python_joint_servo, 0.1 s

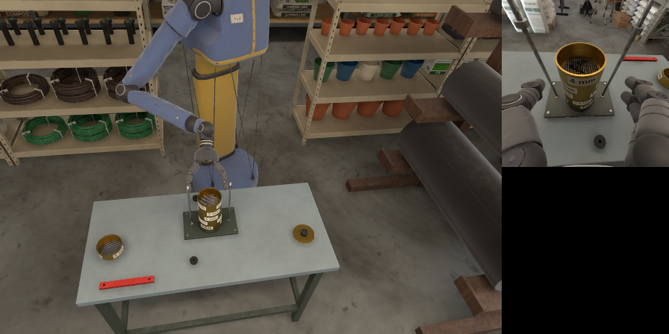R joints -11 46 -11 118 21 -63 135, 707 -561 195, 73 -42 -54, -50 -87 1, 141, tips 0 -84 176, 15 80 179, -15 80 178. Torso joints 932. Base. Camera 1546 -1018 1345, -53 44 -73, 57 81 8
arm.servo_j([-0.185, 0.807, -0.190, 2.064, 0.366, -1.092, 2.347])
arm.gripper.move(0.141)
arm.move_thumb(0.000, -0.084, 0.176)
arm.move_index(0.015, 0.080, 0.179)
arm.move_middle(-0.015, 0.080, 0.178)
torso.move(0.932)
base.move(0.000, 0.000, 0.000)

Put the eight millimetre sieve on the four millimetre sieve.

arm.servo_j([-0.301, 0.832, -0.108, 2.086, 0.286, -1.021, 2.422])
arm.gripper.move(0.143)
arm.move_thumb(0.000, -0.083, 0.176)
arm.move_index(0.015, 0.082, 0.178)
arm.move_middle(-0.015, 0.082, 0.178)
